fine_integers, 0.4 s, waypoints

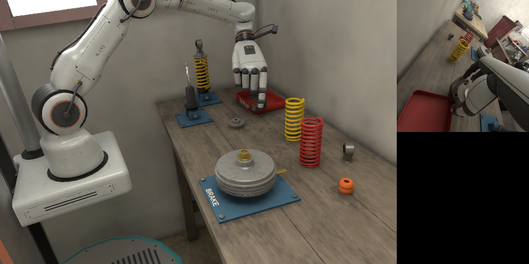R 676 26 78, -2 -1 -100, -35 -94 1, 66, tips 21 8 177, 22 126 178, 9 64 89, -14 60 79, -31 60 72. Base. Camera 138 -856 497, 29 84 -46, 92 -38 -11
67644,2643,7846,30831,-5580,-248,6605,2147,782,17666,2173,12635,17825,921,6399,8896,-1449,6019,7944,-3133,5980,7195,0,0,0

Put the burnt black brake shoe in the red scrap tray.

72423,8576,8105,31341,1583,-98,5087,2244,3450,17478,2345,10069,17723,925,6343,8968,-1473,6019,7976,-3077,5974,7192,0,2,1
